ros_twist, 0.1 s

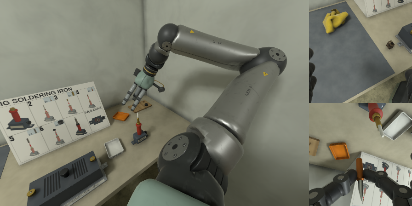R 363 -497 248, 47 5 -88, -9 100 0, 5, tips 0 -13 144, 23 77 145, 0 10 146, -23 82 144. L 568 256 268, 42 -62 -67, -84 -53 -4, 126, tips 0 76 145, 23 -74 147, 0 -74 147, -23 -74 147. Base. Head -67 31. Camera 88 -83 511, 34 -79 -52, -92 -40 0

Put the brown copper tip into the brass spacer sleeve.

right_twist: {linear: {x: -0.088, y: 0.135, z: -0.052}, angular: {x: 0.00, y: 0.00, z: 0.00}}
right_gripper: {position: 0.000}
right_thumb: {thumb_x: 0.000, thumb_y: 0.000, thumb_z: 0.000}
right_index: {index_x: 0.000, index_y: 0.000, index_z: 0.000}
right_middle: {middle_x: 0.000, middle_y: 0.000, middle_z: 0.000}
right_ring: {ring_x: 0.000, ring_y: 0.000, ring_z: 0.000}
left_twist: {linear: {x: 0.000, y: 0.000, z: 0.000}, angular: {x: 0.00, y: 0.00, z: 0.00}}
left_gripper: {position: 0.126}
left_thumb: {thumb_x: 0.000, thumb_y: 0.000, thumb_z: 0.000}
left_index: {index_x: 0.000, index_y: 0.000, index_z: 0.000}
left_middle: {middle_x: 0.000, middle_y: 0.000, middle_z: 0.000}
left_ring: {ring_x: 0.000, ring_y: 0.000, ring_z: 0.000}
cmd_vel: {linear: {x: 0.000, y: 0.000}, angular: {z: 0.00}}
head: {pan: 0.00, tilt: 0.00}
